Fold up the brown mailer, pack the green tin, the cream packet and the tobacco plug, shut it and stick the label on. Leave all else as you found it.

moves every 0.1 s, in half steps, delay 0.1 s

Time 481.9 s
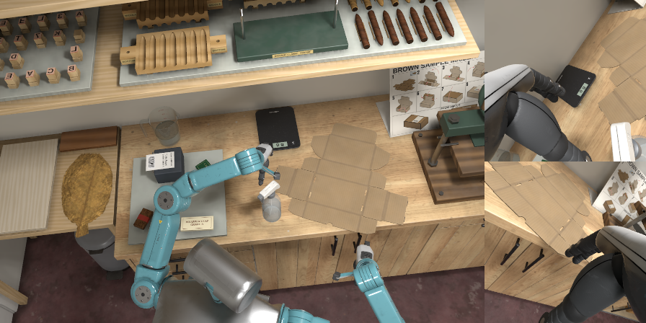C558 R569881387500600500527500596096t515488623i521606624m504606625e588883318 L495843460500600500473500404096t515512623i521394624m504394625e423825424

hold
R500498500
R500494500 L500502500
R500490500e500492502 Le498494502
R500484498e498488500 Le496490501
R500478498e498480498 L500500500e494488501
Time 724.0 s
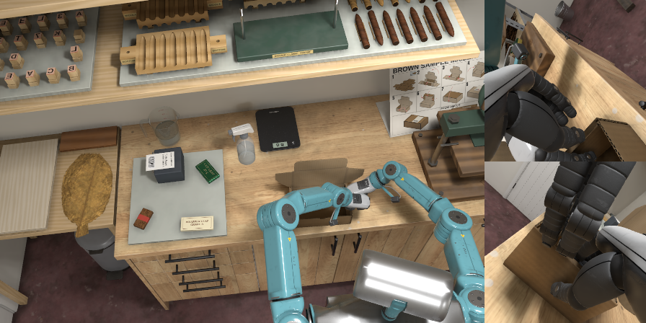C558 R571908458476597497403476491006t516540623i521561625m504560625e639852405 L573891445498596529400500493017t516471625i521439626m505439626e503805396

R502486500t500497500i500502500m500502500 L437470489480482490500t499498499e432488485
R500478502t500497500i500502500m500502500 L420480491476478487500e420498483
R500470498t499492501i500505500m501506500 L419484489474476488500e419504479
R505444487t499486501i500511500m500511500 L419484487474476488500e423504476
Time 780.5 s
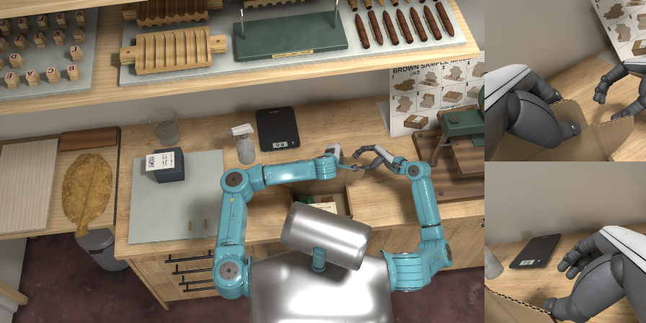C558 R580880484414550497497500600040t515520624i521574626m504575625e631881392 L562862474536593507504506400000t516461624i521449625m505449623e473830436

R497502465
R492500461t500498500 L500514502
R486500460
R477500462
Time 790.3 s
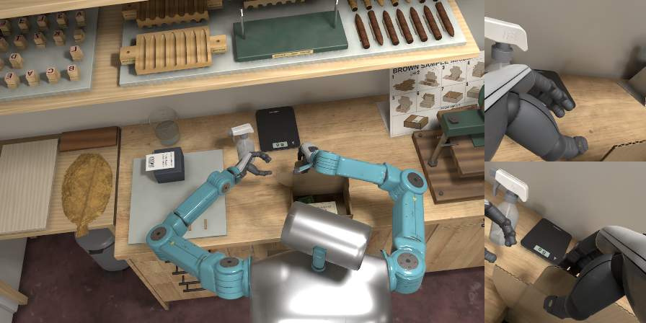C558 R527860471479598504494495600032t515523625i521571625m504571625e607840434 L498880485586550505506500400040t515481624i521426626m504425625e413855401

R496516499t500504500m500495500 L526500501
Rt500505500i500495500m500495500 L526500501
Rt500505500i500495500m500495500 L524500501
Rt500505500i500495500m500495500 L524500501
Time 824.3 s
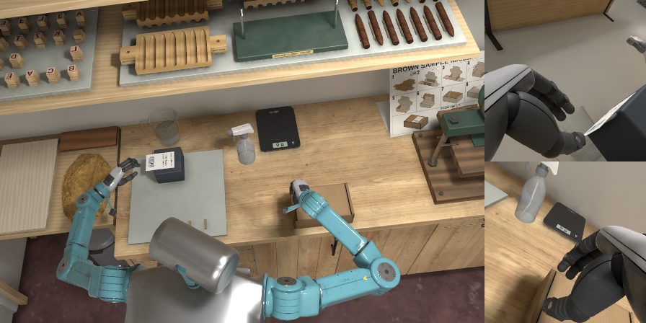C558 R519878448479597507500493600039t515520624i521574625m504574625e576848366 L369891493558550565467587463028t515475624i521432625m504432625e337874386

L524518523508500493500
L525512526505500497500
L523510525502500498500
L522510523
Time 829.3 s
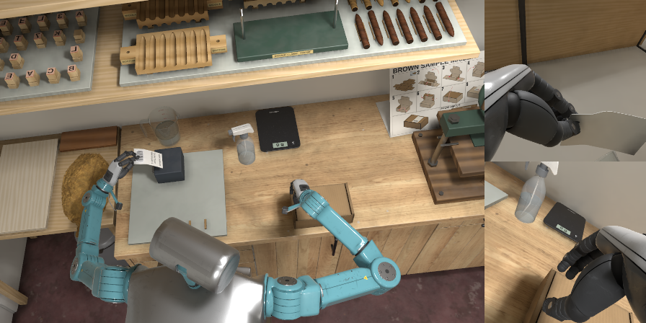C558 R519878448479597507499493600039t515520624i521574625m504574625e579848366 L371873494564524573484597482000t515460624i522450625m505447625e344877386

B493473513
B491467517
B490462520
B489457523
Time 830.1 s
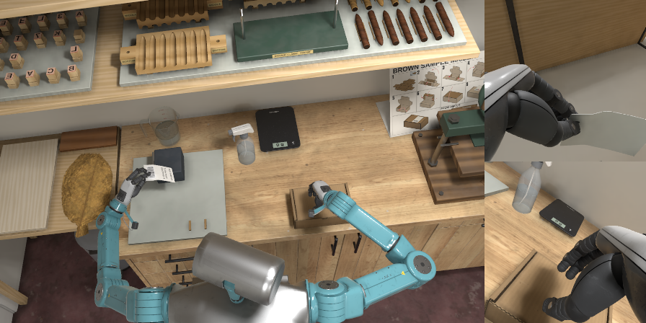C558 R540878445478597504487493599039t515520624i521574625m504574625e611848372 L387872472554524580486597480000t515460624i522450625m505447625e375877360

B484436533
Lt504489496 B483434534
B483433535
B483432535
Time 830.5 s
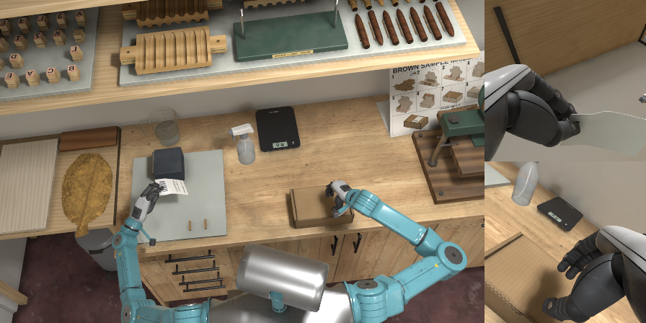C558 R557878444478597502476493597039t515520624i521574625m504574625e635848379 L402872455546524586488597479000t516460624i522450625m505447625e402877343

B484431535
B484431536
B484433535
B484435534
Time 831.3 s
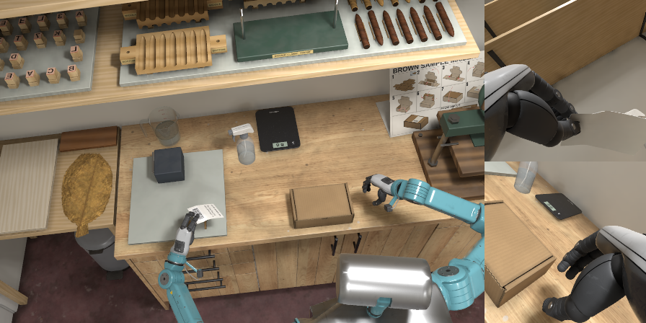C558 R590878449478597497457493590039t515520624i521574625m504574625e680848401 L436872428527524593493597477000t516460624i522450625m505447625e459877318

B488452525
B489458522
B490464519
B492469516
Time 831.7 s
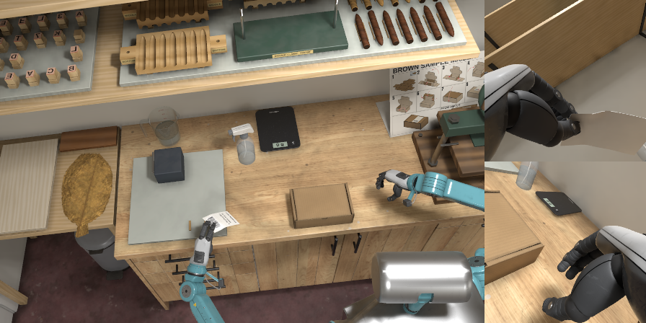C558 R601878452478597496450493586039t515520624i521574625m504574625e693848411 L450872420520524595495597476000t516460624i522450625m505447625e479877312

B493475513
B495482509
B497489506
hold
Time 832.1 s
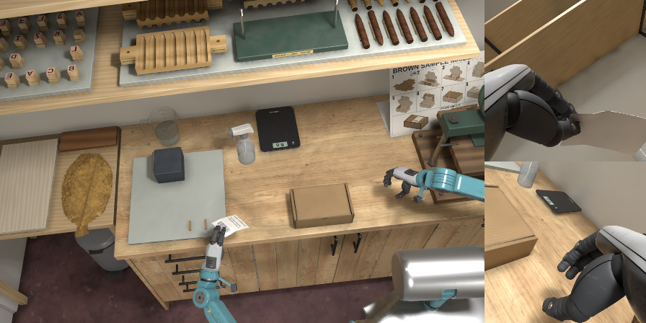C558 R607878454478597495447493585039t515520624i521574625m504574625e699848415 L457872416516524596496597476000t516460624i522450625m505447625e488877310

hold
hold
hold
hold
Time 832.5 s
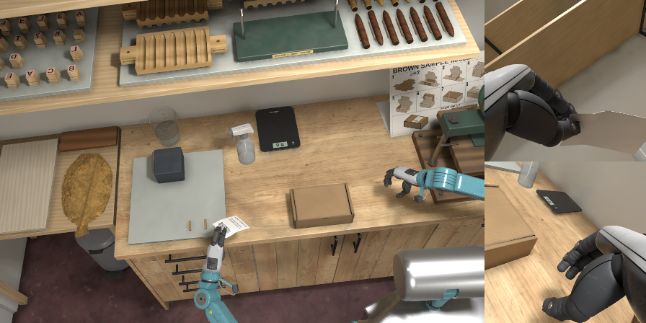C558 R606878454478597495447493584039t515520624i521574625m504574625e699848415 L456872416516524596496597476000t516460624i522450625m505447625e488877310

hold
Le486484491
Le476472487
Le474468486
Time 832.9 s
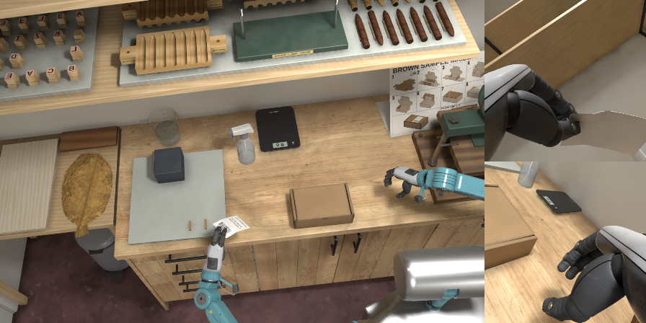C558 R607878454478597495447493584039t515520624i521574625m504574625e699848415 L457872416516524596496597476000t516460624i522450625m505447625e485874308

Le475470491
Lt505488495i498509496m500504498e477470493
Le478470495
Le478468495
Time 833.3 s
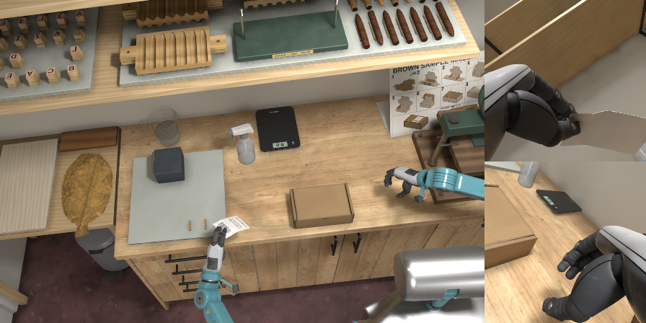C558 R607878454478597495447493584039t515520624i521574625m504574625e699848415 L457872416516524596496597476000t516460623i522450625m505447624e481868307

Le480468498
Le482468500
Le483470503
Le485470505
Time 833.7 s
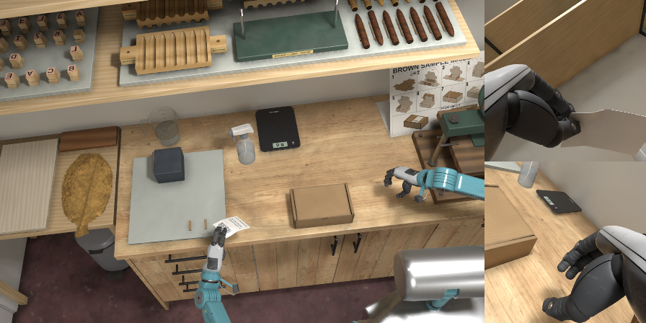C558 R607878454478597495447493584039t515520624i521574625m504574625e699848415 L457872416516524596496597476000t516460623i522450625m505448624e477861307

Le485470505
Le486470507
Le486472507
Le488472510
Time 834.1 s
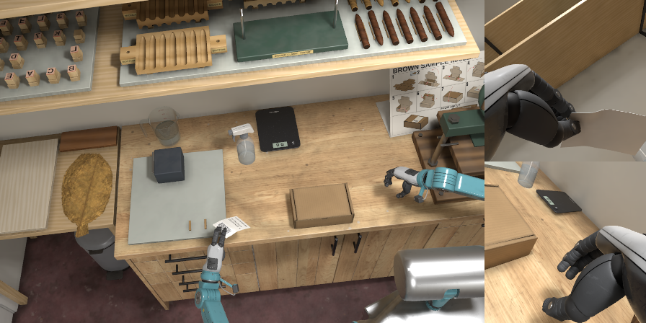C558 R607878454478597495447493584039t515520624i521574625m504574625e699848415 L457872416516524596496597476000t516460623i522450625m505448624e474855308

Le490474510
Le489474512
Le491474512
Le491474512
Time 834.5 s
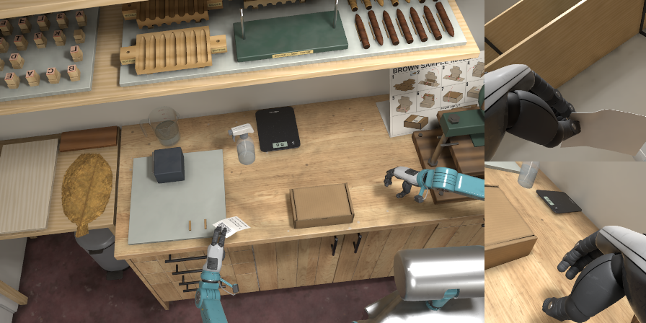C558 R607878454478597495447493584039t515520624i521574625m504574625e699848415 L457872416516524596496597476000t516460623i522450625m505448624e472850310

R498498502t500504500i500497500m500497500 L502500500e493476513
R489496506501500496500t500506500i500495500m500495500 L507502506500494500500t503489496i498510496m500503499e494488507
R474492515502502492500m500495500 L516500514502488502500
R453488527503504486500t500505500i500495500m500495500 L528502524503480503500
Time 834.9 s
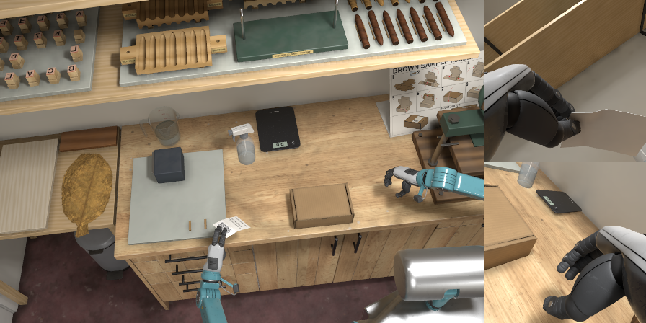C558 R605878455480598495447493584032t515524624i521571625m504571625e695850418 L457872416513524596496597476000t516460623i521450625m505448624e471847312

R437482536504506480500t500504500i500495500m500495500 L538502535505472503500
R430480540505506478500t500504500i500495500m500495500 L547504541507466504500
R435480537507504479500t500504500i500495500m500495500 L548504543507464504500
R449484528505504485500t500504500i500495500m500495500 L549502541507462506500
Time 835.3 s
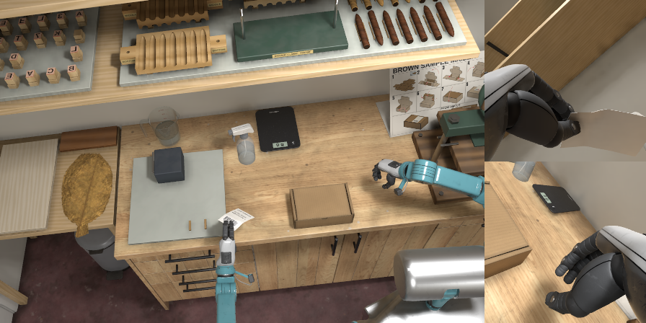C558 R593874463493600498450498586021t515529624i521565625m504565625e674851429 L465873424492520598499598480000t516460623i521450625m505448625e473852313

R468488518504502491500t500504500i500495500m500495500 L550502543505462505500
R486494509501502494500t500505500i500495500m500495500 L550502543505462505500
Rt500505500i500495500m500495500 L548504543507462506500e535546558
R500502500t500505500i500495500m500495500 L548504543507462504500
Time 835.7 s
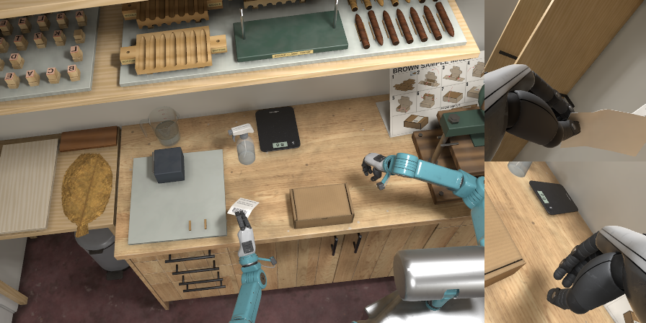C558 R587872466500600500451500587010t515534625i521559626m504558625e666850431 L474873433466515593501599484000t516460623i521450625m505448625e478862322

Rt500505500i500494500m500495500 L550504545507462504500
Rt500505500i500494500m500495500 L550504545507462506500
Rt500505500m500496500 L548502545507464506500
Rt500504499i500496499m500498499 L548502543505464503500
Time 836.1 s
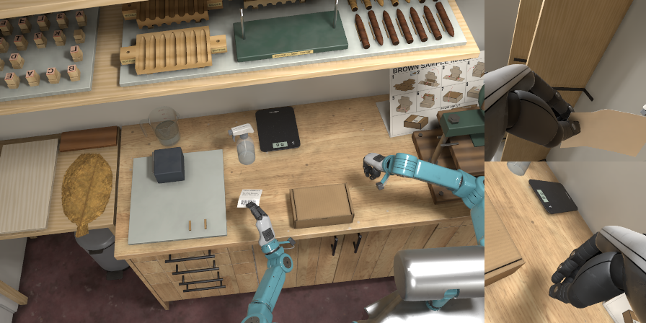C558 R587873466500600500451500587000t516540625i521552626m504552626e666850431 L483874442441508581501600490000t516460623i521450625m505448625e491872337

Rt501514495i499490496m500495498 L553504538505464503500e579524578
Rt502522490i498484493m500492496 L563504532502472502500
Rt501514495i499490496m500495498 L575502524498484502500
Rt501504499i500496499m500499500 L585502512494494501500
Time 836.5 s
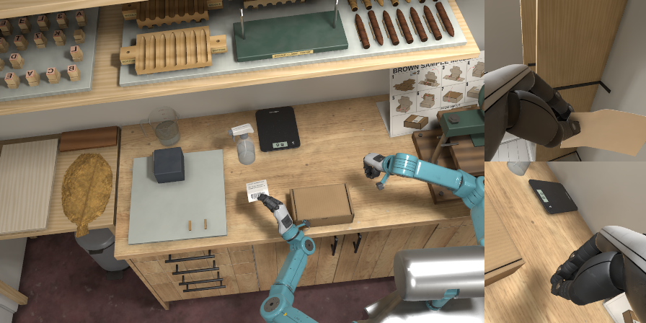C558 R587873466500600500451500587000t514544624i521551626m504548624e667850431 L497874449424506565501600492000t516460623i521450625m505448625e506876351

Rt501501499i500498499m500501500 L594504502492500500500
Rt500501499i500498499m500501500 L599506496490502500500e536512512
Ri500499499 L599504495490504498500
L597504496492504498500
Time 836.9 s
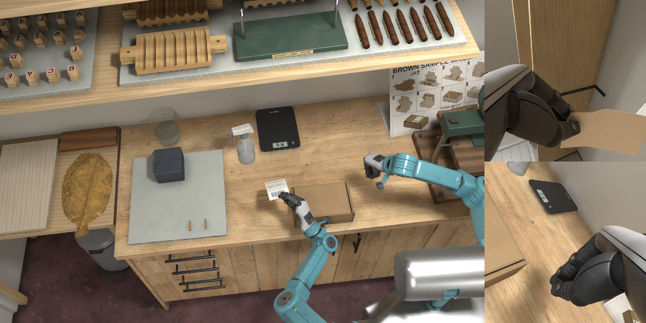C558 R587872466500600500451500587000t514540624i522549625m504549624e667850431 L515875449425509565501599487000t516460623i521450625m505448625e515879353

Rt501505499i500501500 L597506494492504498500
Rm500499500 L599506495490504500500e550510513
Rt501504499 L597504494490504500500e552506515
Rt501503499m501500500 L591504495490502498500e552500517
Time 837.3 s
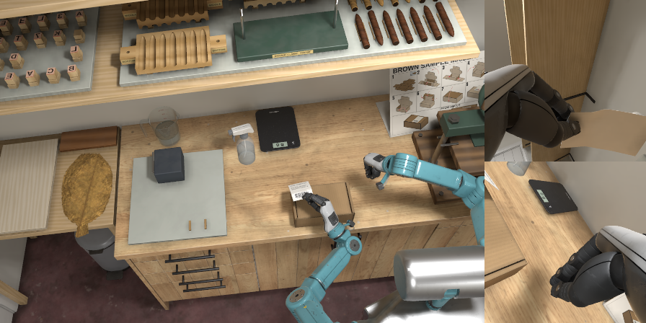C558 R587873466500600500451500587000t514540624i522549625m504549625e667850431 L536876448427515566501598480000t516460623i521450625m505448625e526882356

Ri500502500 L585504496492502498500e550498517
L562502497494502499500
Ri500501500 L539502500496502499500
L516502499
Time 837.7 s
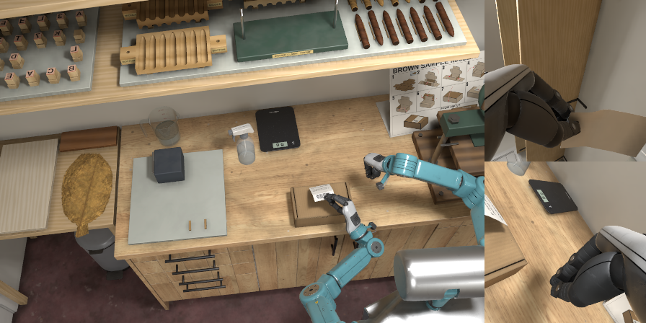C558 R587873466500600500451500587000t514540624i521549625m505550625e667850431 L551877447428519566502597475000t516460623i521450625m505448625e534882358

Rm499499500
Rt500504498
Rt500503498
hold
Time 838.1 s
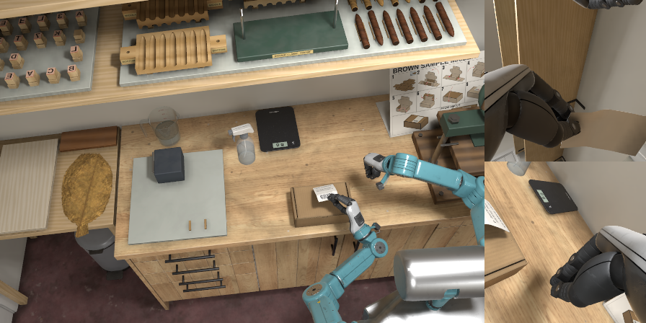C558 R587873466500600500451500587000t514540624i521549625m504549625e667850431 L553877447428519566502597474000t516460623i521450625m505448625e535882358

Rt501504499
Ri501502500 L500502502
L501506504500502502500
R494502501 L503512507
R485504501t500504499 L504520509500504502500
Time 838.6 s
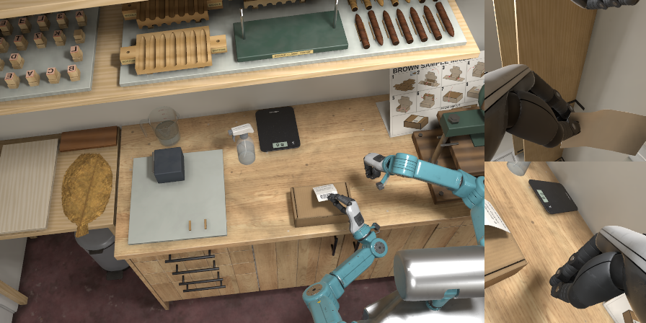C558 R587873466500600500451500587000t514540624i522548625m504549625e666850431 L553879448428518567501597474000t516460623i521450625m505448625e535882358

R469510500 L506528511500506502500t502489496i499509496
R453516500 L506532509499506504500
R440520502 L503532503
R434522502 L503532495
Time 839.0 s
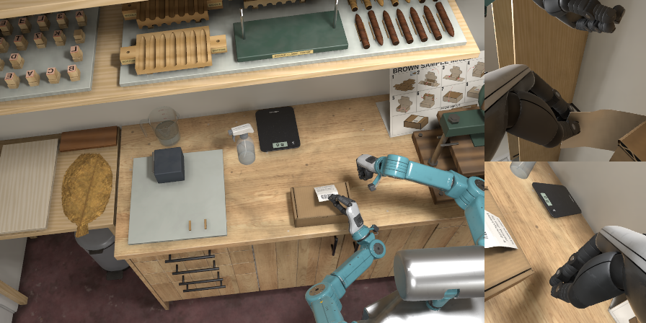C558 R578876467500600500451501587000t514540624i522548625m504549625e658852432 L554885449430517569498597474000t516460623i520450625m505448625e538882358

R434524502t500503499 L502532490500502500500
R434524502502498500500 L502530490
R433524500 L500524492
R432524502 L501516494
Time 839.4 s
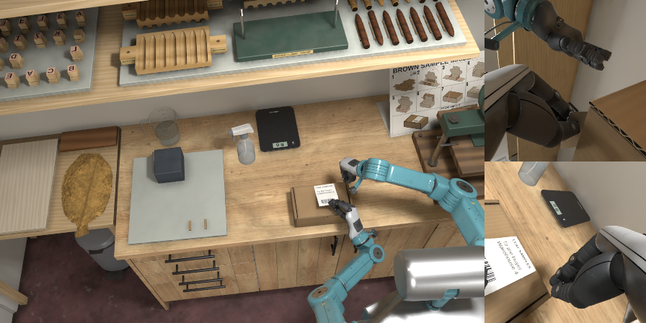C558 R564881467501600500450500587000t514540624i522548625m504549625e645853431 L554891448431517570498597474000t516460623i520450625m505448625e539884356

R436530501 L501508496e500498502
R445542499 L500504498
R460550498e470512487
R476556497e484516488
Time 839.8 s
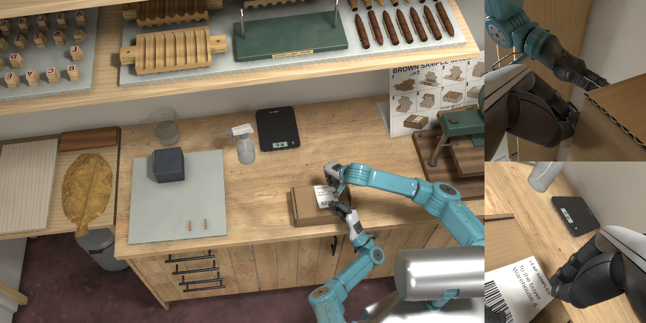C558 R552889467501600500450500587000t514540624i522548625m504549625e634854429 L554892447431517570498597474000t516460623i520450625m505448625e539884356

R488548499e494518491
R496538499
R498524500
R500514500
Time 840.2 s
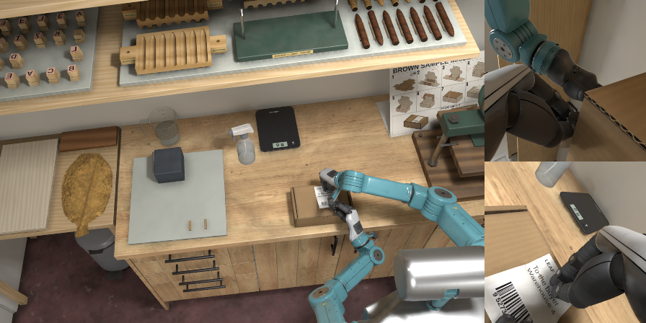C558 R551896467500600500450500587000t513540624i522548625m504549625e633857427 L554892447431517570498597474000t516460623i520450625m505448625e539884356

R500514500t502515494i499495497m501497498
Rt504525489i498488493m501494496
Rt505529487i498486492m501493496
hold
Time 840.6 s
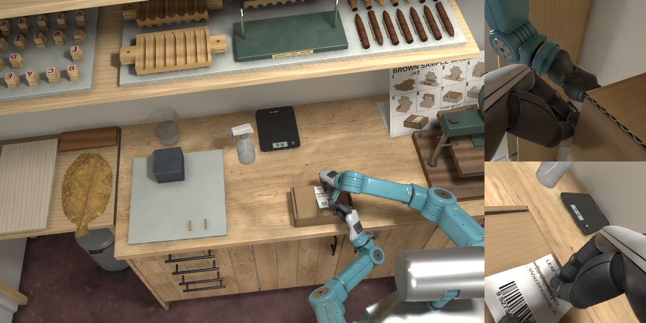C558 R550897467500600500450500587000t512543623i519548624m505549624e633858427 L554892447431517570498597474000t516460623i520450625m505448625e539884356

hold
Lt502492498i500506498m500502499
Lt500498499i500502499m500501499
Ri500484493 Lt500501500i500499500m500499500
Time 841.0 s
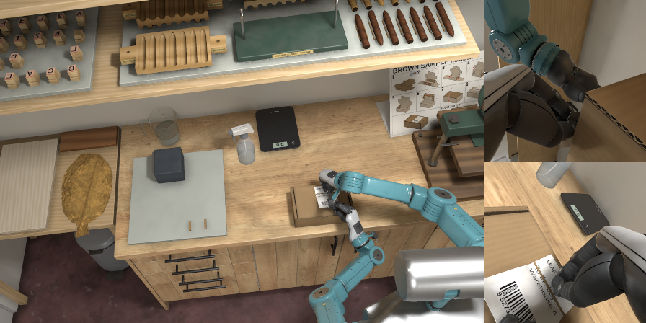C558 R550897467500600500450500587000t512543623i519548624m505549624e633858427 L554892447431517570498597474000t516460624i521449625m505447625e539884356

Rt506527488i500484492 Lt500501500i499498500m500498500
Lt500502500i500498500m500498500
Lt500502500i500497500m500497500
Lt500507500i500492500m500493500
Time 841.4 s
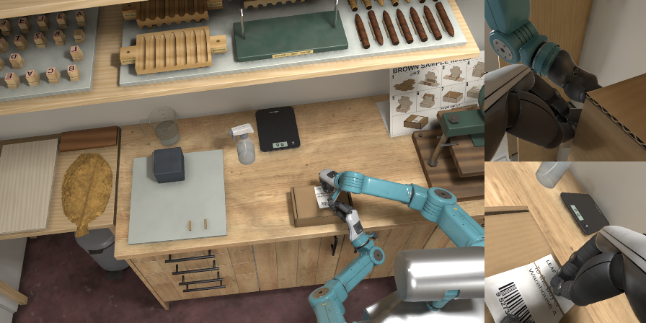C558 R550897467500600501450499587000t512544623i521548624m505549625e633858427 L554892447431517570498597474003t515463624i521447625m505444625e539884356

Lt500511500i500489500m500492500
Lt500511500m500493501
Lt500509500
Lt500507500
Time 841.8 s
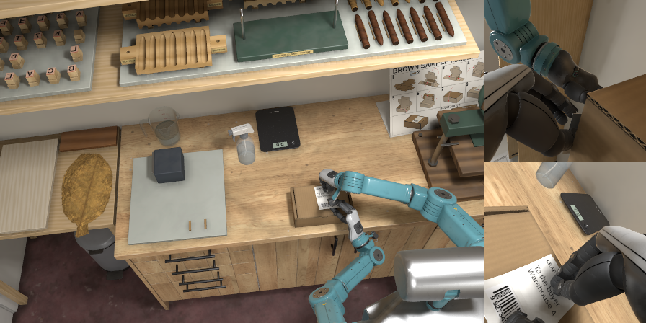C558 R550897467500600501450499587000t512544623i521548624m505549625e633858427 L555892447431517570498597475020t515471624i521437625m504437625e539884356

L498500502
L498498502t500506501
L500498502t499505501i501500500
hold
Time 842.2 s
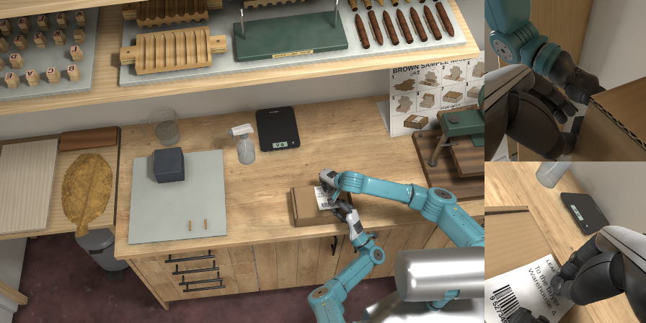C558 R550897467500600501450499587000t512544623i521548624m505549625e633858427 L555891447431517570498597474024t516475624i521436625m504436625e539884356

L499500496t499502501
L499500485t499501501
L501498474t498499501
L504498464t496497500
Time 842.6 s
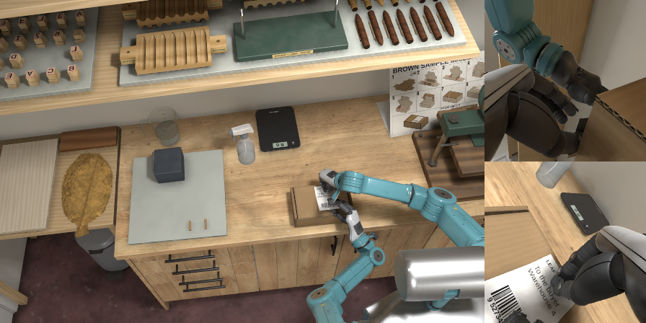C558 R550897467500600500450500587000t513544623i521548624m505549625e633857427 L554891445431517570498597474027t520478626i521436625m504436625e537885355

L505496456t494495499
L503494458t492494498
R506508501 L492492470t492494498
R506500501t505525488i499485492 L478490479t491494498e465500491
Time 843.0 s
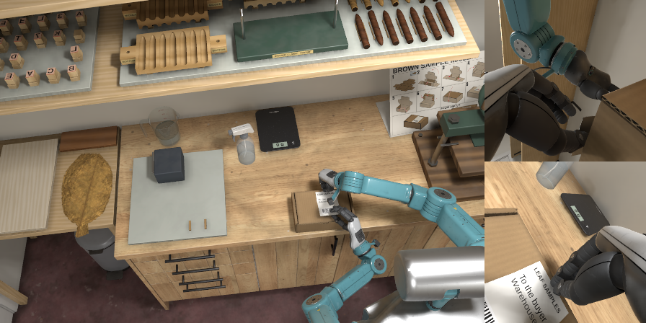C558 R550896467500600500450500587000t513545623i521548625m505550625e633857427 L554889437431517570498597474022t514473624i521436625m504436625e533887351

R502484498t505524489i499485493 L455488480t495496499e448496487
R502470490i499484492 L433484480t499503500i500495500m500495500e431494477
R503470468 L419480477t501511500i500490500m500490500e423492469
R504486454t506522490i500484493 L415478478t502519500i500485500m500486500e423488469
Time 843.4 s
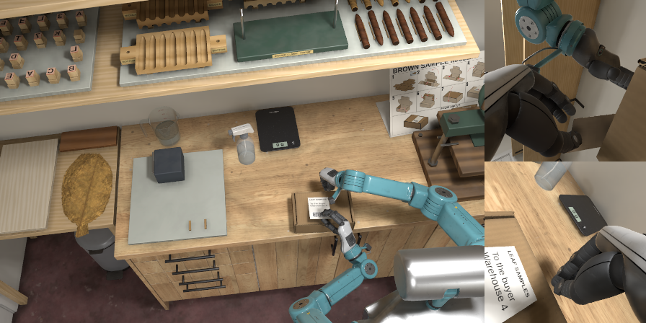C558 R551892464500600500450500587000t512545623i520549625m505550625e634856428 L542886433431517570498597474028t512475624i522432625m504432625e519886346

R504510460 L411478485t503515500m500489500e427482470
R503530476t504515493i500490495m499495497 L412478491t503507500e431476471
R500532490t503507497i502495498m499498499 L411478497e434474474
R499524496t502500499i502500500m499500500 L412478500t501499500e440472473
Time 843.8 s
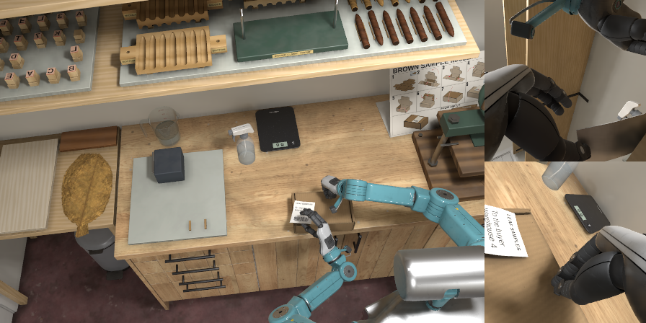C558 R551896458500600500450500587000t512544623i521550625m504550625e636860427 L523882431431517570498597474053t515488624i522421625m504421626e504882340

R500516500 L414478500e446472474
R500512500 L425482498e454474476
L445488501
R500514498498500500500 L467492503
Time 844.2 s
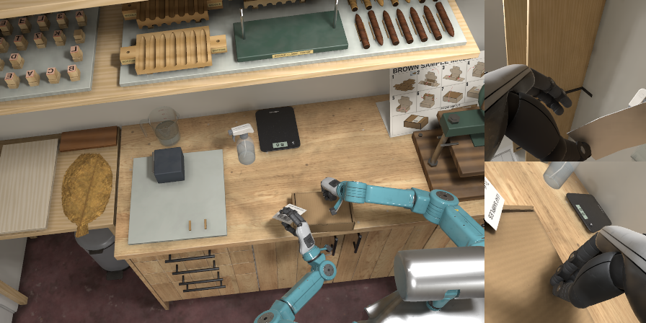C558 R551897458500600501450499587000t513542623i522549625m504550625e636860426 L507877431431517570498597474052t515488624i522420625m504421625e494876335

Rt501502499 L485498503
Rt503513495i500494497m500497499 L494500501
Rt504523490i498487493m501494497
R500512498t505526488i498484492m501492496
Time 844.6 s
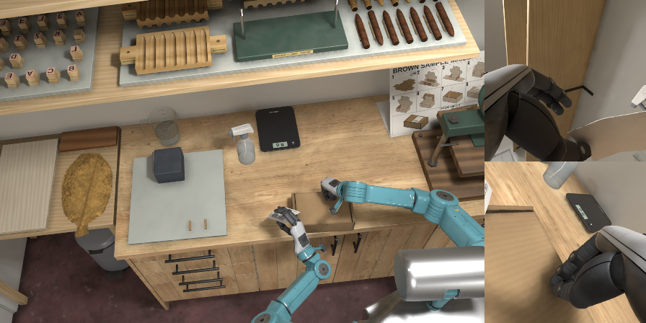C558 R551897458499600501451499587000t513544622i522548624m503549624e636860426 L505877431431517570498597474052t515488624i522420625m504421625e493876335

Ri497485493
hold
Ri499485492 Lt500500501
Rt507523489i499484492m502492496 L500502502
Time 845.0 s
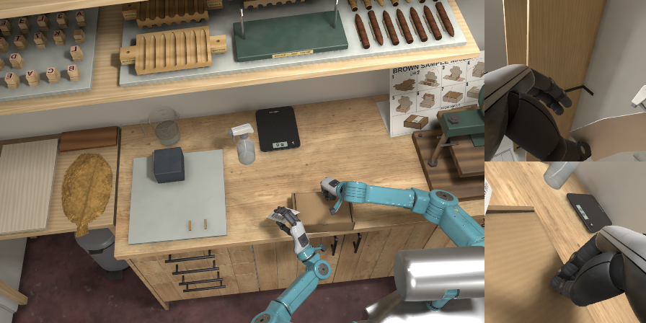C558 R551897458499600501450499587000t512547622i521547624m503549624e636860426 L505877431431517570498597474052t515488624i522420625m504421625e493876335

Rt505519491i499488494m501494497
Rt504511495i500494497m501497499
Rt503503499i501499500m500499501
Rt502497500i502502501m500501501
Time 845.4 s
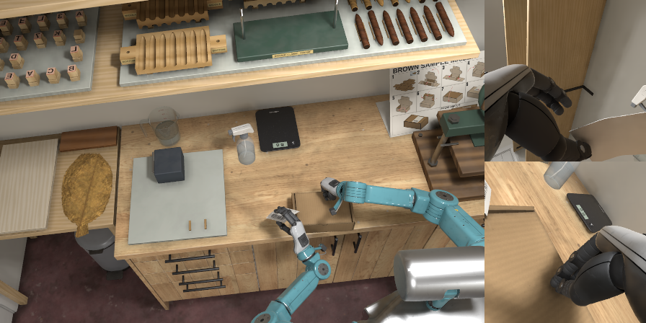C558 R551897458500600501450499587000t513546622i522548624m503550624e636860426 L505877431431517570498597474052t515488625i522420625m504421625e493876335

Rm500501501 Lt500500499
Ri501502501
Rt501500500
Rm499502502
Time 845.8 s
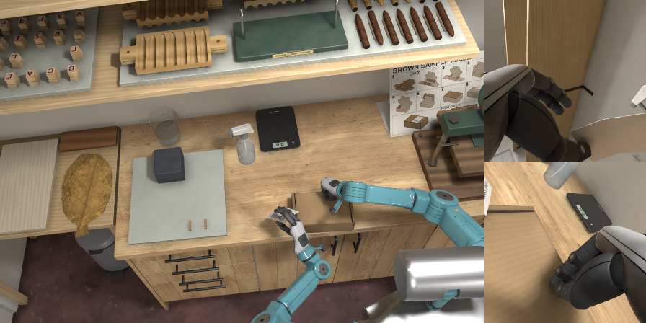C558 R551897458499600501450499587000t513543622i523548625m503550624e636860426 L505877431431517570498597474052t515488624i522420625m504421625e493876335

hold
R502508500i501503501
R504500501498498500500
R507482504495496503500t500500499m500502501
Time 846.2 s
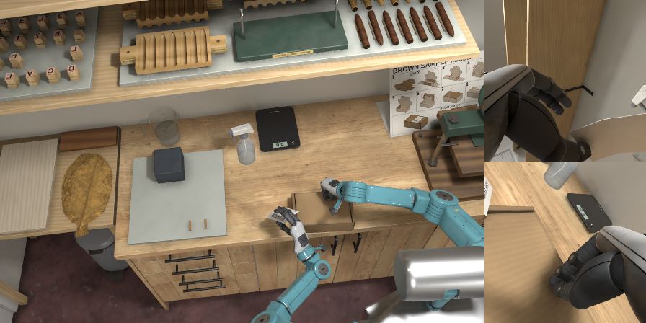C558 R551896458500600500450500587000t513543622i523550626m503550625e636860427 L505877431431517570498597474052t515488624i522420625m504421625e493876335

R511456506493494505500
R509434506491492506500t500497501i500503501m500502501 L502500500
R505426507491492506500t500485503i500514503m499513502 L502500500502502498500
R494422507490492508500t500471502i502530502m499528501 L504500501507504497500
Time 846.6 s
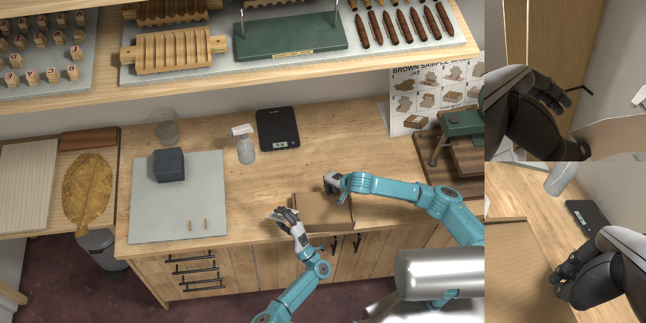C558 R553885459496600494446502584001t513539623i524555627m502555627e638856429 L506877431431517570498597475052t515488624i522420625m504421625e493876335

R484418509488490508500t501469500i500528500m500530499e485454515 L506500501511506496500
R466422505488488508500t501503499i498499498m502496498 L509498504515508497500
R445436501488488510500t501509500i498494498m502490499 L511498504517510496500
R428458493488488510500t501505500i498497498m501495499 L511498504520512494500
